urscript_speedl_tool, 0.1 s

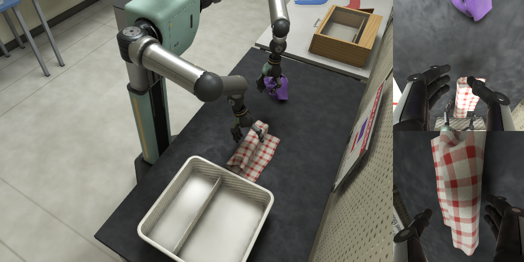R 252 1065 865, 36 90 -23, -77 43 47, 102, tips 0 -61 145, 23 59 147, 0 59 147, -23 59 147. L 360 975 1112, -3 99 -12, 85 -4 -53, 32, tips 0 26 145, 23 -24 146, 0 -24 147, -23 -24 146. Base. Camera 1147, 0 76 65, 100 0 0

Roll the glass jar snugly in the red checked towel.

speedl(in_tool([0.000, -0.061, 0.025, 0.00, 0.00, 0.00]), a=5) # right
rq_move(48) # right
set_thumb([0.000, 0.000, 0.000]) # right
set_index([0.000, 0.000, 0.000]) # right
set_middle([0.000, 0.000, 0.000]) # right
set_ring([0.000, 0.000, 0.000]) # right
speedl(in_tool([0.000, 0.000, 0.000, 0.00, 0.00, 0.00]), a=5) # left
rq_move(190) # left
set_thumb([0.000, 0.000, 0.000]) # left
set_index([0.000, 0.000, 0.000]) # left
set_middle([0.000, 0.000, 0.000]) # left
set_ring([0.000, 0.000, 0.000]) # left
set_base([0.000, 0.000, 0.00])
